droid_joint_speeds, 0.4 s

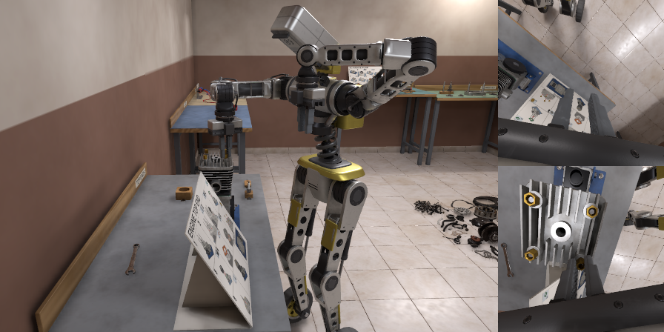R joints 90 12 -85 82 -90 96 164, 460 0 1053, 0 0 -100, -100 7 0, 12. L joints -18 122 39 121 -55 88 -134, 329 270 1181, 0 0 -100, 0 100 0, 24. Torso joints 479. Base. Camera 1028 1144 1431, -48 -82 -32, -87 50 0

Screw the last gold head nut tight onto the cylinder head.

[0.00, 0.01, 0.00, 0.01, 0.00, -0.01, 0.01, 0.80, 0.00, 0.00, 0.00, 0.00, 0.00, 0.00, 0.00, 0.78, 0.000, 0.000, 0.000, 0.000]
